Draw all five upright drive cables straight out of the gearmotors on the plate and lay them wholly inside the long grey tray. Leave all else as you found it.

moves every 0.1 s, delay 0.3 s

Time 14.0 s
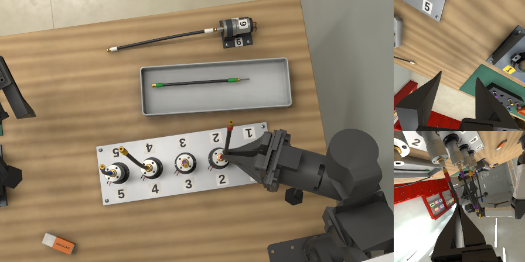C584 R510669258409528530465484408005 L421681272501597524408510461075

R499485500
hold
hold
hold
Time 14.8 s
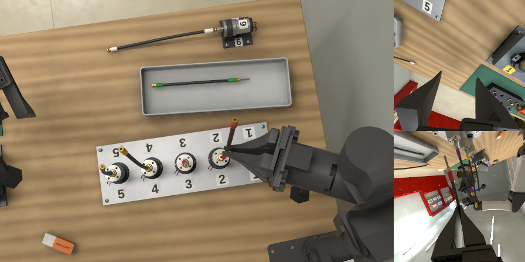C584 R510658259408524531466489407005 L421681272501597524408510461075

R497503521503499482500
R497511524503498475500
R499519526502497471500
R501524524501496470500
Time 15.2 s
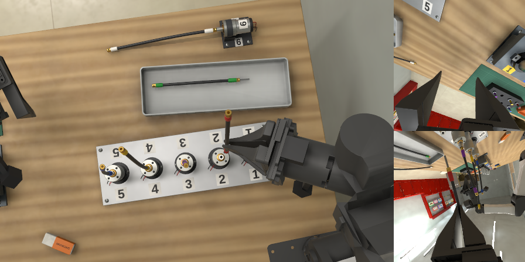C584 R509659264411535530466494406005 L421681272501597524408510461075

R502528523500495469500
R502529523500494469500
R503531523500494469500
R504532523500493469500
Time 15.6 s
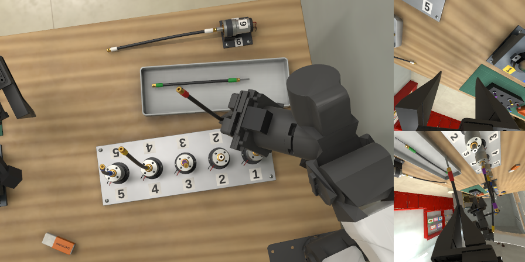C584 R510668273431568526471508405005 L420681272501597524408510461075

R504531522499493469500
R505529521499493470500
R505528521499493470500
R506527521499493470500
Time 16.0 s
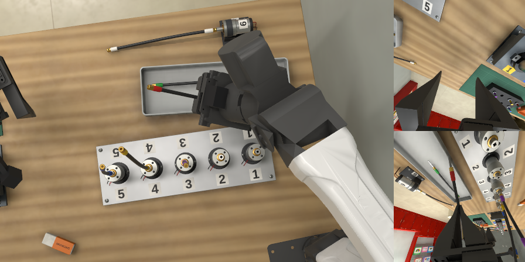C584 R512681282464591520484516403005 L421681272501597524408510461075

R505526521499493471500
R505524519499493473500
R503518515499494479500
R502512510499496486500
